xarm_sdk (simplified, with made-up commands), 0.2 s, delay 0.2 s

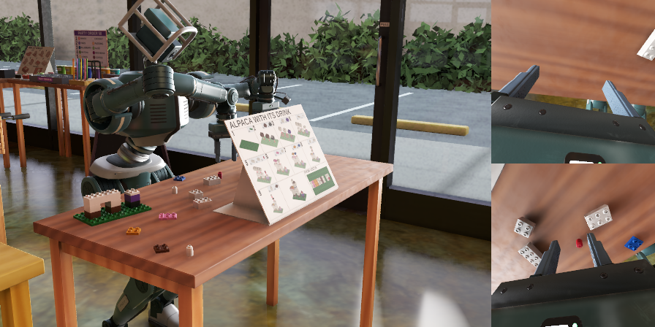R 339 49 81, 0 -1 -100, -43 -90 1, 48. L 269 351 117, -1 0 -100, 0 -100 0, 110. Base. Camera 1520 -1263 503, -62 74 -24, 77 64 1
right.set_servo_cartesian([338.7, 49.0, 80.6, 179.5, -0.3, -25.7])
right.set_gripper_position(369)
left.set_servo_cartesian([269.2, 351.4, 116.5, -179.9, 0.5, 0.0])
left.set_gripper_position(850)
base.move(0.0, 0.0, 0.0)

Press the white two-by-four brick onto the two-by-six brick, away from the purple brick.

right.set_servo_cartesian([340.8, 142.9, 71.1, 180.2, -0.6, -11.5])
left.set_servo_cartesian([269.3, 351.3, 116.9, -179.9, 0.5, 0.0])
base.move(-0.1, -0.2, 0.0)
